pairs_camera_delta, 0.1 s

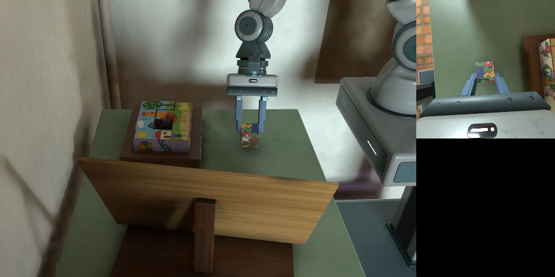R 96 -26 1006, -3 99 17, -100 -2 -2, 39. Camera 612, 3 -81 -58

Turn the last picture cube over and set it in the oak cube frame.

position x=-2 y=-1 z=-1 rotation rx=+9.0 ry=+2.5 rz=+2.0 grip=-10
